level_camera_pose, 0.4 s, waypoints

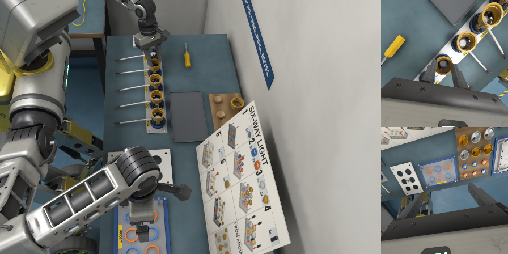R -50 770 287, 0 100 0, 11 0 -99, 110. L -65 1001 977, 16 96 -22, -80 0 -60, 36. Base. Camera 1081, 6 83 56, 100 -7 0
R487693322500600500511500401110 L484750494516596478420500440036 B500500500

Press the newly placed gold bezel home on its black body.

R488693322 L484753494517596478420500440036 B499500500
